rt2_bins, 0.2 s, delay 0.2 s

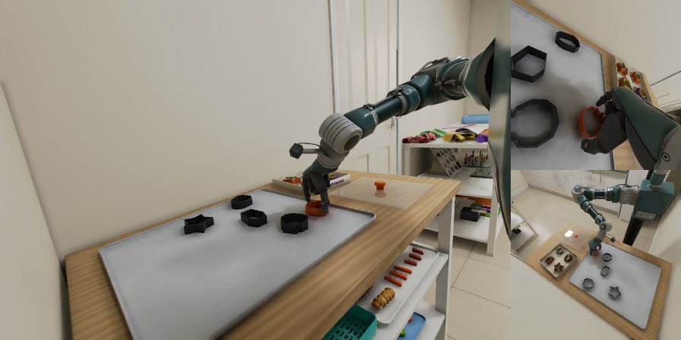R 441 -267 894, 0 0 -100, 84 -55 0, 50, tips 15 2 124, 15 91 125, 6 44 74, -10 40 66, -21 39 60. Base. Camera 128 314 1147, 65 -73 -21, -75 -65 -12

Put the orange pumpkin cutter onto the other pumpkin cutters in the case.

0 127 128 126 128 129 129 159 128 131 128 128 125 128 128 128 128 128 128 128 128 128 128 128 128 128
